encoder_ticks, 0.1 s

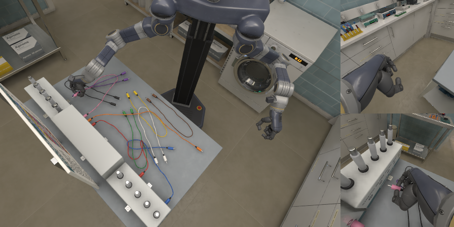R joints 80 58 -73 89 20 -95 118, 450 -571 73, 43 -7 -90, -41 -90 -12, 2, tips 17 34 106, 18 57 108, 7 45 63, -10 43 56, -22 42 50. L joints 101 63 -81 113 59 -65 51, 443 399 131, 24 -35 -91, -82 -57 0, 9, tips 17 -30 106, 18 -65 108, 7 -43 74, -10 -40 66, -21 -39 60. Torso joints 581. Base. Camera 920 -46 982, -48 -2 -88, -22 97 10
2960,2709,1215,3056,2271,971,3386,2,17,34,106,18,57,108,7,45,63,-10,43,56,-22,42,50,3193,2770,1127,3335,2714,1308,2629,9,17,-30,106,18,-65,108,7,-43,74,-10,-40,66,-21,-39,60,581,0,0,2048

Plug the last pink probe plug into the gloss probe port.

2932,2694,1221,3013,2248,964,3433,0,18,40,104,19,51,105,7,45,63,-10,44,55,-22,42,50,3193,2770,1128,3335,2715,1308,2629,9,17,-30,106,17,-64,108,7,-43,74,-10,-40,66,-21,-39,60,580,0,0,2048
